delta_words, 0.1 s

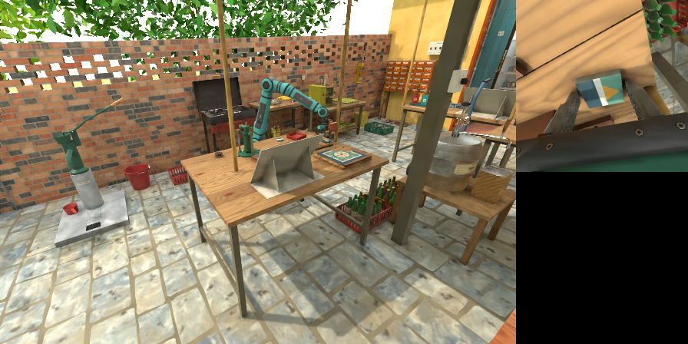R 534 678 1881, 9 95 -30, 96 0 28, 68. Base. Camera 697, -2 45 89, 100 5 0

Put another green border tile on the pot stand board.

R right 0 close 20 B500500500
